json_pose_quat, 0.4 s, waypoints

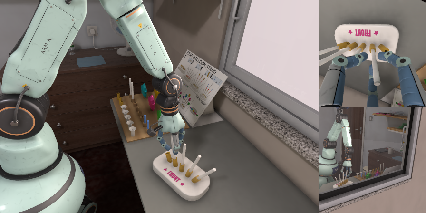R 309 -268 118, -1 -19 -98, 62 77 -15, 25, tips 0 -20 147, 18 10 147, -18 10 147. Base. Camera -148 -546 652, 66 51 -56, 62 -78 3
{"arm": {"position": [0.309, -0.268, 0.118], "rotation": [0.029, 0.327, 0.940, -0.092], "gripper": 0.025, "thumb": [0.000, -0.020, 0.147], "index": [0.018, 0.010, 0.147], "middle": [-0.018, 0.010, 0.147]}, "base": [0.000, 0.000, 0.000]}

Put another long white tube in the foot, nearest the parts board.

{"arm": {"position": [0.310, -0.253, 0.183], "thumb": [0.000, -0.021, 0.146]}}
